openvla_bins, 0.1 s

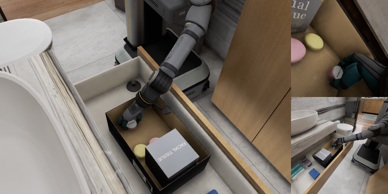R -53 100 933, -7 53 84, -88 36 -30, 33, tips 13 15 104, 18 62 105, 3 60 105. Camera 827, 0 -60 -80

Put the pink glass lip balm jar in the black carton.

129 126 124 128 128 128 125 128 125 128 128 131 128 128 132 128
